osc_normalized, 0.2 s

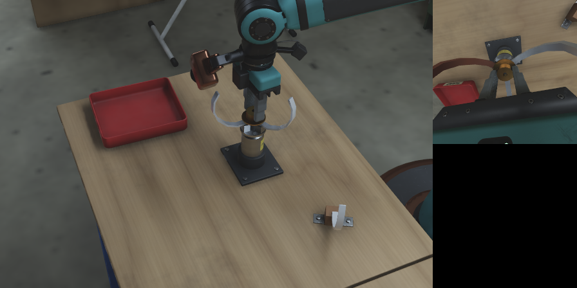R 592 -91 155, 0 0 -100, -20 98 0, 30. Camera 906 810 988, -18 -69 -70, -97 25 0

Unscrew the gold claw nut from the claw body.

[0.000, 0.000, 0.000, 0.000, 0.000, -0.271, 0.17]
